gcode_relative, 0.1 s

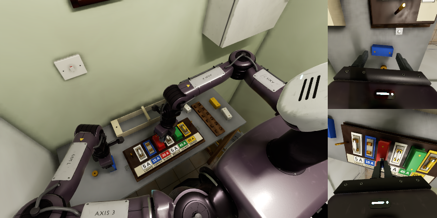R 388 109 961, -6 20 -98, 27 -94 -21, 9. L 437 377 911, 0 0 -100, -99 10 0, 82. Base. Camera 83 298 1734, 48 -30 -82, -51 -86 2

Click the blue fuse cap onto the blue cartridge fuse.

T1 G91 G1 X3.4 Y16.3 Z-0.7 A-0.1 B-0.5 C-3.8 S0.0
